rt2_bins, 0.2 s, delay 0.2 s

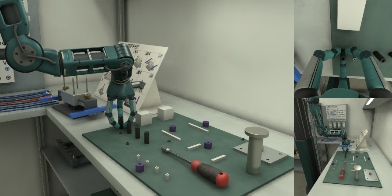R 428 8 27, 0 0 -100, -41 -91 0, 15, tips 0 -15 153, 13 7 153, -14 8 152. Base. Camera -9 -811 361, 53 81 -26, 83 -55 0

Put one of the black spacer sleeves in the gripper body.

0 128 128 128 128 128 128 255 128 131 126 124 126 125 133 125 125 128 128 128
